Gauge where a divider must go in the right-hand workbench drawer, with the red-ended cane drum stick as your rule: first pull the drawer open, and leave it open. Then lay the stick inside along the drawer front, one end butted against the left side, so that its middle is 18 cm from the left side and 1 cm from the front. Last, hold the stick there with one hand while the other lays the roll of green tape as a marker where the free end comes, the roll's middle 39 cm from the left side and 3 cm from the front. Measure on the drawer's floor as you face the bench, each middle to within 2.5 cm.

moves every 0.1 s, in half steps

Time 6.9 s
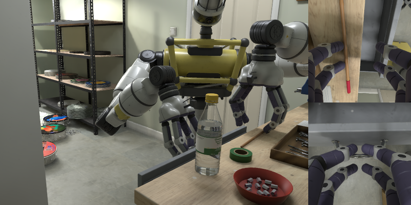C514 R535614486532588464428498431009t530483734i529517734m471518735r471482734e442613581 L600581489500600500427500568080t529552734i529447734m471447734r471552734e703523540

R425504571527498521500e391390486 L511480490t500488485i500512485m500512485r500488484
R423502571522498515500t499499501e388396505 L513482488t500489484i500511484m500511484
R423504573e383412530 L516488486t500488481i500512480m500512480r500489481
R425504573e396450552 L518496483t500491489i500510488m500511488r500490489
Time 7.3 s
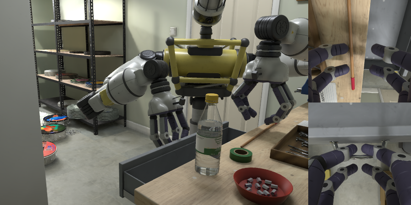C514 R520614502523593473428497431009t529482735i529517734m471518735r471482734e417592583 L603577486500600500427500568048t529537714i529463714m471463714r471537714e703521541

R423504573 L520500481i500511493m500511493r500490493
R428504568t500499500 L518498483t500496498i500509498m500509498r500491498
R439504559i500501500 L516500486i500505500m500505500
R452504547 L514500486t500497499i500505500m500505500r500495500
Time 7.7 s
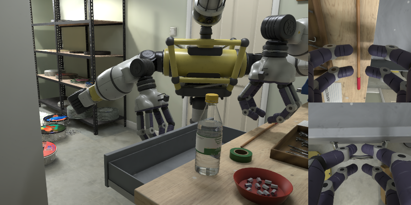C514 R506614516524593473428499430010t529482735i529517734m471518735r471482734e401589597 L606577483500600500427500568033t529531711i529473710m471473711r471527710e705522541

R468502531i500502500 Lt500495500i500504500m500504500r500496500
R480500519t500500499 Lt500495500i500504500
R487492512 Lt500496500
R491480507i500500501 Lt500496500
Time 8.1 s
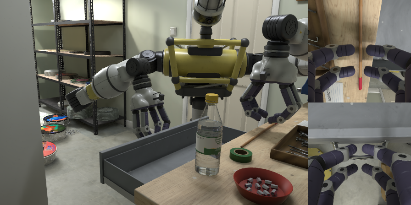C514 R502613520524594475429500430011t529482734i529519734m471518735r471482734e396588602 L607577482500600500427500568023t529525710i529477710m471477710r471523710e705522541

R491464509502500502500 L500500500t500499499i500503499m500503499r500497499
R489454512i500499500 Lt500498500i500500501m500501500r500499500
R491460509 Lt500499499i500503499m500503499r500497499
R495474505e491474495 Lt500499501i500499501m500499501r500501501
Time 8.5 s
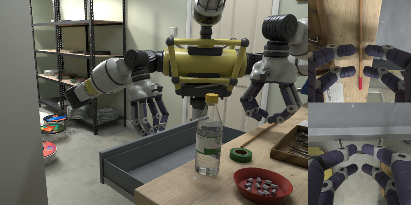C514 R501605522524594475429500430010t529482734i529518735m471518735r471482734e395584600 L607577482500600500427500568019t529523710i529479710m471479710r471521710e705522541

R496490503e492480499 Li500499500
R498496500
Lm500499500r500501500
hold
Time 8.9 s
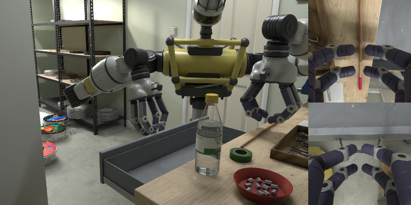C514 R500604522524594476429500430010t529482734i529518735m471518735r471482734e394581600 L607577482500600500427500568020t529523711i529477711m471477711r471523711e705522541

L500502500
L500508500
L500516500
L500530500500498500500
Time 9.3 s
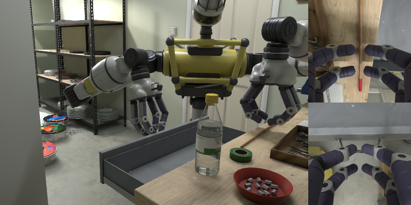C514 R500604522524594476429500430010t529482734i529518735m471518735r471482734e394581600 L607580482500600500426500568020t529523711i529477711m471477711r471523711e705523541

L498538502
L498538502
L500532500
L502524500
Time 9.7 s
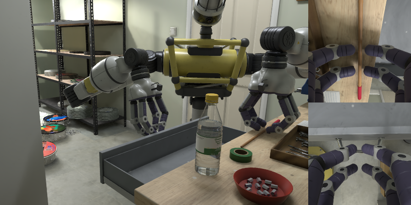C514 R500604522524594476429500430010t529482734i529518735m471518735r471482734e394581600 L607587482500600500426500567020t529523711i529477711m471477711r471523711e706527541

L500516500
L500506500
hold
Lt500495500i500505500m500505500r500495500
hold
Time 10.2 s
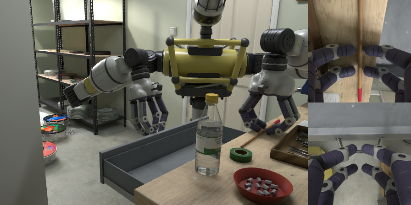C514 R500604522524594476429500430010t529482734i529518735m471518735r471482734e394581600 L607588482500600500426500567018t529522711i529478711m471478710r471522710e707528541

Lt500495500i500505500m500505500
Lt500496500i500505500m500505500r500495500
Li500505500m500505500r500495500
Lt500497500i500505500m500505500
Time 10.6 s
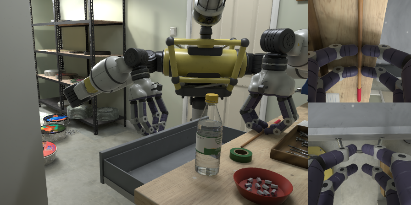C514 R500604522524594476429500430010t529482734i529518735m471518735r471482734e394581600 L607588482500600500426500567006t529516710i529485711m471484710r471516710e707528541

Lt500496500i500501500m500500501r500501500
Lt500499498i500502498m500502498r500497498
L500504500t500499498i500504497m500504497r500495497
hold
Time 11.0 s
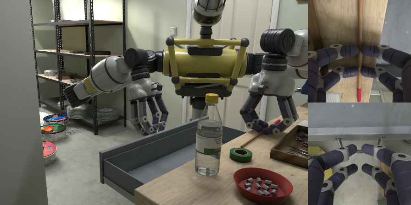C514 R500604522524594476429500430010t529482734i529518735m471518735r471482734e394581600 L607588482500600500426500567004t529515710i529486710m471485710r471515710e707528541

hold
Lr500496499
Li500503499
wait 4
L500496500
L500488500
L500482500m500503499
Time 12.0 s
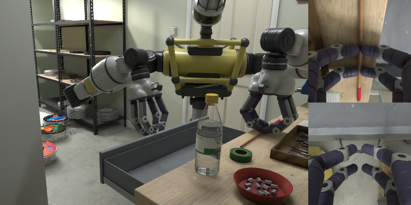C514 R500604522524594476429500430010t529482734i529518735m471518735r471482734e394581600 L607587482500600500426500567002t529515709i529487710m471486709r471514710e706527541

L500478500i500503499m500503499r500496498e496482501
L498464500t500499499i500504498m500504498e494476501
L495448505t500498499m500505498r500495497e492474501
L484442516i500505497m500505497r500494497e486456502
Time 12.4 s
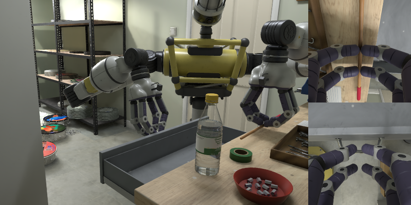C514 R500604522524594476429500430010t529482734i529518735m471518735r471482734e394581600 L606580483500600500426500567002t529515709i529487710m471486710r471514710e706523541

L473448526t500497499m500506497e485438506
L475464524t500497498i500506496m500507496r500493496e489454506
L484478516i500507496r500492496e490476501
L495492507
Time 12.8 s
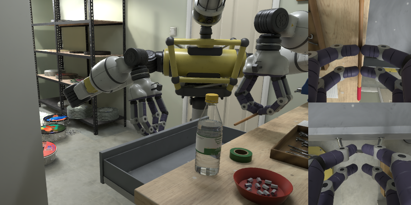C514 R500604522524594476429500430010t529482734i529518735m471518735r471482734e394581600 L602571487500600499426501567002t529515709i529487710m471486710r471514710e703514542

hold
L500500500
hold
R500498500 L498502500
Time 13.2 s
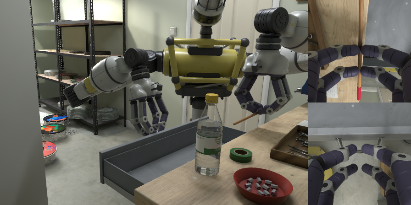C514 R500604522524594476429500430010t529482734i529518735m471518735r471482734e394581600 L602571488500600500426500567002t529515709i529487710m471486710r471514710e703514542

R492490499500502500500 L490502503
R483478496500504498500t500494500i500507500m500507500r500493500 L477506507
R472460488499506496500t500482500i500519500m500519500r500481500 L455514514500502500500
R469442476499508494500t500471500i500530500m500529500r500471500 L434522521500504500500
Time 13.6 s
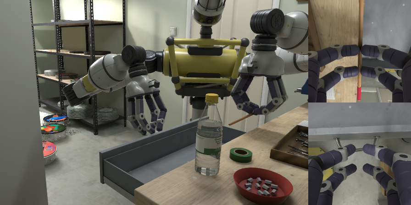C514 R497600521524594475427501432024t529475734i529524734m471524735r471476734e393579601 L597573489500600500426500568002t529515709i529487710m471486710r471514710e700514541

R483432450499512494500t500475500i500526500m500526500r500474500 L417530527500504500500
R502434427501512496500 L407532531500504500500e433502485
R524440412502512498500 L403536531500504500500
R536446408498510498500e551456429 L407540531500506500500
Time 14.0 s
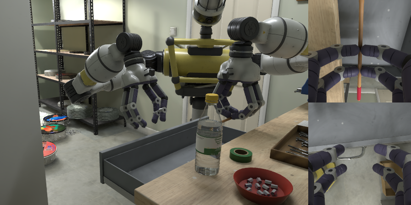C514 R496585507526593474422505438074t529450734i529550735m471549735r471450735e399573591 L578580496501600501428500570002t529515709i529487710m471486710r471514710e685516538

R542450410496510499500e544442438 L417554531498504502500
R542452410496510497500e547450443 L430568532
R542452410496510497500 L448584533499502504500
R540452410496512497500 L464592531
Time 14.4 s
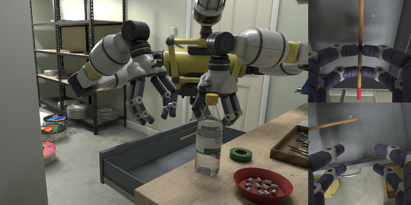C514 R505575487527593474418507443075t529450734i529550735m471550735r471450735e411562577 L562594503502600500430501571002t529515709i529487710m471486710r471514710e674522536

R542452410494512497500 L478600529
R547456411492512497500 L483596526e505552495
R550460410492512497500 L491586523e508542499
R559464413492512497500 L497574521e512536498
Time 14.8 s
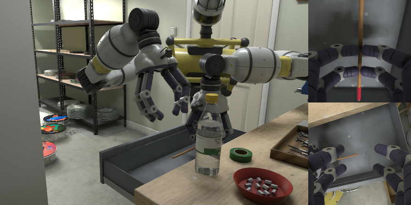C514 R514565468527592471414509450075t529450734i529550735m471550735r471450734e426553565 L558614509501600500430501572002t529515709i529487710m471486710r471514710e672532534

R568470418490512499500 L504560518
R577474425488512500500 L512544515
R588482434488514500500 L514526512
R597490441486514500500 L513514510
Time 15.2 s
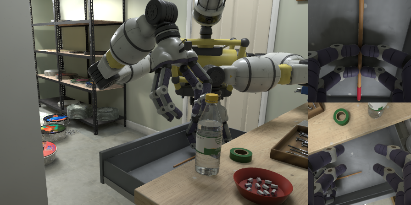C514 R530559451525591466410509457075t529450734i529550735m471550735r471450734e443545556 L560624512500600500430500572002t529515709i529487710m471486710r471514710e675538534

R599498444484514502500e579492473 L511510509
R599502444484514502500 L507508505
R595512441484512500500
R586514436482512500500
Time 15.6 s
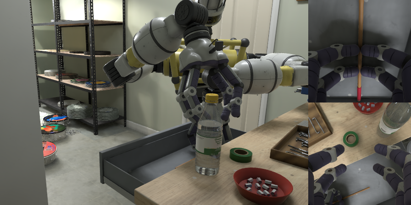C514 R550560438520588458406505465075t529450734i529550735m471550735r471450734e462541550 L561626513500600500430500571002t529515709i529487710m471486709r471515710e677539534

R576516435480512501500
R565514441482508500500 Li500506497
R544510456486506500500
R527504472488504500500
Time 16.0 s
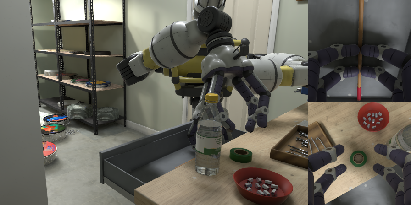C514 R563563425516585450404501471075t529450734i529550735m471550735r471450734e476539548 L561626513500600500430500571002t529515709i529487710m471486710r471515710e677539534

R512502486
hold
hold
hold
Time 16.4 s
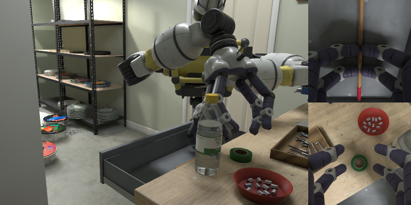C514 R564563424515583447404500472075t529450734i529550735m471550735r471450734e477540547 L561626513500600500430500572002t529515709i529487710m471486710r471515710e677539534

hold
hold
R502502500
hold
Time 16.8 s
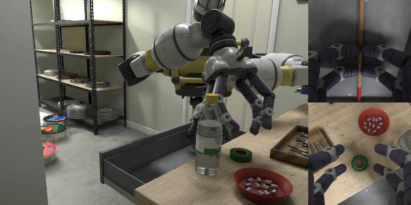C514 R564563424516583446404500472075t529450734i529550735m471550735r471450734e477540547 L561626513500600500430500572002t529515709i529487710m471486710r471515710e677539534

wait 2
L500500502
L503502504
L505502505
L500500500
hold
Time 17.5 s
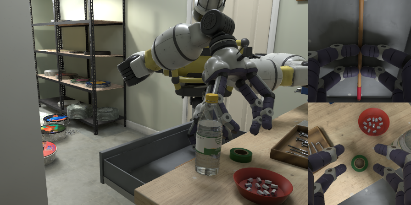C514 R564563424516583446404500472075t529450734i529550735m471550735r471450734e477540547 L561626513500600500430500572002t529515709i529487710m471486710r471515710e677539534

R500500500
hold
hold
hold
R502508498i500501500m500501500 L500502500
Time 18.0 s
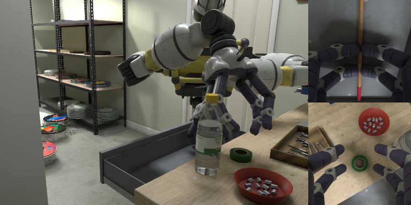C514 R564563424516583446404500472075t529450734i529550735m471550735r471450734e477540547 L561626513500600500430500572002t529515709i529487710m471486710r471515710e677539534

R503518494 L500504500t500497499i500505498m500506497r500494497
R505536489 Lt500499499i500502499m500502499r500498499
R504548485 Lt500501500i500499500m500499500r500501500
R504550487 Lt500504500i500497500m500497500r500503500
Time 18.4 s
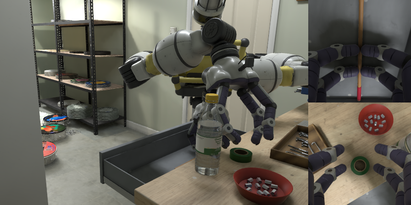C514 R565571421516583447404500472075t529450734i529551735m471551735r471450734e478543547 L561626513500600500430500572003t529515709i529487710m471486709r471515710e677539534

R503544490 Lt500506500i500494500m500494500r500506500
R501532496 Lt500509501i500489501m500490501r500511501
R500522498t500505500i500494500m500494500r500506500 L500498502r500508501
Rt500512500i500488500m500488500r500512500 L502488500
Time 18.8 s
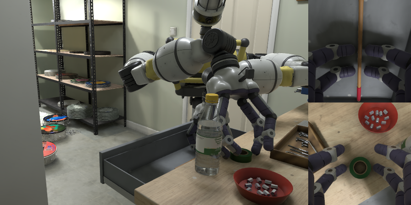C514 R566578420516583446404500472070t529452734i529548735m471548735r471452734e478547548 L561626514500600500430500572022t529524710i529477711m471477710r471524711e677539534

Ri500488500m500488500r500512500 L502478498500502500500i500498500r500501500
R500500500t500501500i500499500m500499500r500501500 L505470493500516500500m500499500
Rt500500499i500497499m500496499r500504499 L511472488500532500500t500504500i500495500m500495500r500504500
Rt500503499i500493498m500491498r500509498 L521480475500538500500t500507500i500493500m500492500r500507500
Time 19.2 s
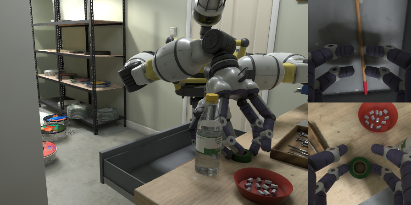C514 R566577420516583446404500472056t529459734i529541734m471543735r471458735e477547548 L563620512500600500443500582028t529527710i529473711m471474711r471527711e679537535

Rt500509498i500487497m500486497r500514497 L529490462502538500500
Rm500487496 L535498457502538500500i500496500m500496500
Rr500512497 L533500459500542498500e521496503
R500494500 L519500475498562498500e512494502
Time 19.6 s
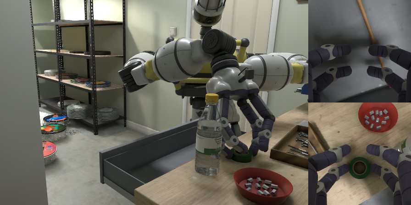C514 R566577420516583446404500472037t529467732i529529732m471541734r471459734e477547548 L570619503500600501472499596038t529532710i529468711m471468711r471532711e683537535

R500488500m500488497 L505498491498584500500e500494500
R499480504e500492500 L500500500498592500500
R499472508e498492500 L500500500498594498500
R494466517e494488499 L500508502500582498500
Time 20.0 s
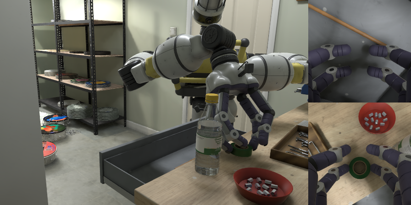C514 R565573421516583446404500472036t529467732i529529732m471541734r471459734e477546548 L570619503500600500541500591038t529532710i529468711m471468711r471532711e683537535

R489452526e484480500 L500514500500560500500
R477454539502498502500e466486505 L500522500500542500500
R460474548506492503500e450494507 L500528500498536500500
R444494552510486503500e437508511 L496526501498528500500
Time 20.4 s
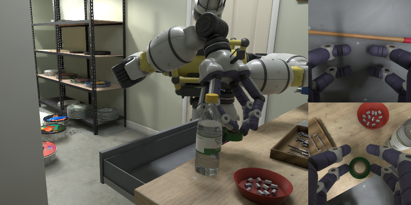C514 R559565430516584448405499468036t529467732i529529732m471541734r471459734e470543548 L570624502500600500569500572038t529532710i529468711m471468711r471532711e683540535

R437506553512484502500 L493516507500516500500
R438512551513484504500 L486508516
R438518551513486504500 L477504525
R438520553515486504500 L470502534
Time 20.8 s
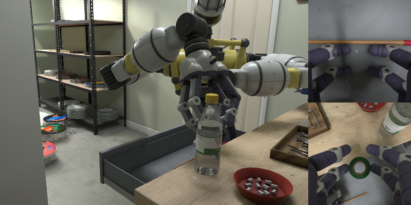C514 R546568442519587455409499458036t529467732i529529732m471541734r471459734e455547552 L566626507500600500572500569038t529532710i529468711m471468711r471532711e682541535

R440524550515484504500 L465500537
R442530550515484504500 L461500540
R444536550513486506500 L461500542e465494497
R448542545513486506500 L463500541
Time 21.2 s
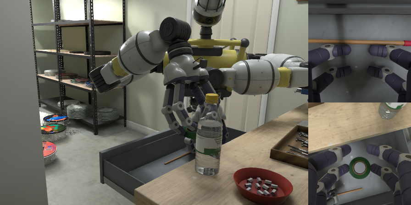C514 R534574454521591463414499448036t529467732i529529732m471541734r471459734e442551557 L558626515500600500572500569038t529532710i529468711m471468711r471532711e675541534

R452546545513486508500 L467500539
R453552543513488508500e470524516 L472500532
R458558544513488508500e474528516 L477500525
R459562542513488508500 L486496516
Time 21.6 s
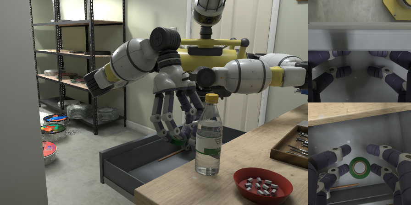C514 R525586463519594472420498440036t529467732i529529732m471541734r471459734e434557561 L552626522500600500572500569038t529532710i529468711m471468711r471532711e670541534

R461560540513488506500 L495490507
R463560539513488506500 L499484504
R463558537511488507500 L493486507
R466554535511490507500 L491494509
